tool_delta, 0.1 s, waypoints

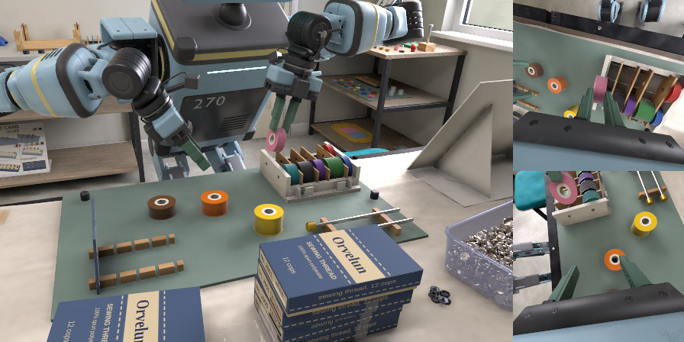R -108 338 764, 54 82 20, 34 0 -94, 74. L 60 310 871, -25 96 -10, 90 27 34, 20. Base. Camera 454, 1 44 90, 100 -2 0

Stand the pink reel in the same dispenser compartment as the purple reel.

R475505497500481500500 L512542491481500500493 B500500500
